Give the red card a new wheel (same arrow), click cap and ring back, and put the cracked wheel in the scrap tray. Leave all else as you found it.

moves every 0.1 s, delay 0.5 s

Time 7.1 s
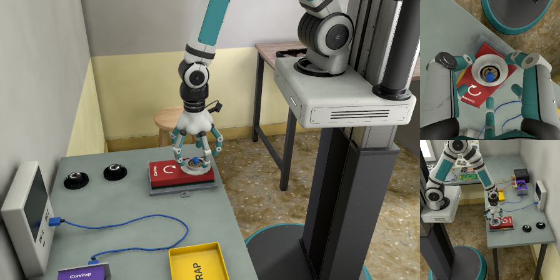C531 R487654475500600500486500401089t500447647i551483647m531543647r469543647l449483647e525498486

Rt500503499i496501499m497497499r502497499l504501499
Rt500509496i488504495m492490495r507490495l511504495
Rt500517491i478507488m486481488r514481488l521507489
Rt500522490i472509485m483476485r518476485l527509486
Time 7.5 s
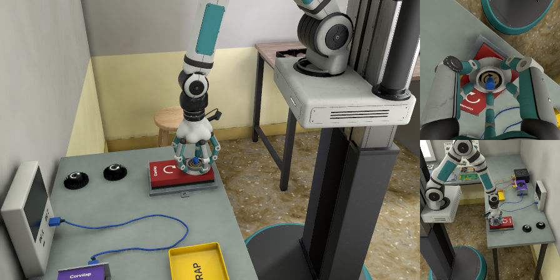C531 R487659475500600500486500401066t500459647i540487647m524533647r476533647l460487647e522501485

R501496501t500521490r517477486l525508487
R501493501
R501490501
R501486501
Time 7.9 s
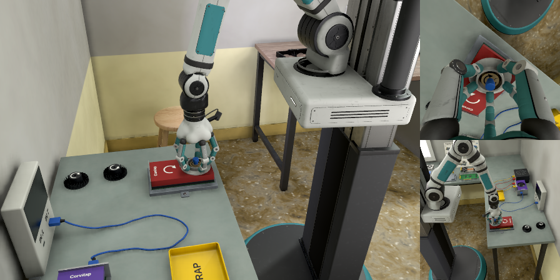C531 R487659475500600500486500401052t500466647i533489647m520528647r480527647l468490646e522501485

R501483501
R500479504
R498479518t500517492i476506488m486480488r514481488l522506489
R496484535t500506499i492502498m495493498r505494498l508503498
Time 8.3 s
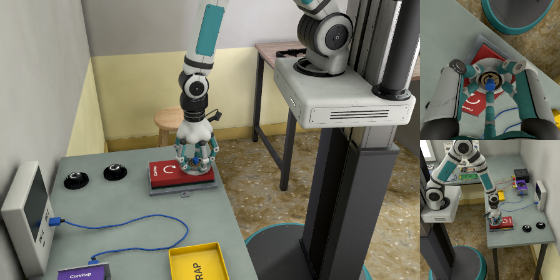C531 R487659475500600500486500401049t500468646i532490646m519527646r481526646l470490645e522501486

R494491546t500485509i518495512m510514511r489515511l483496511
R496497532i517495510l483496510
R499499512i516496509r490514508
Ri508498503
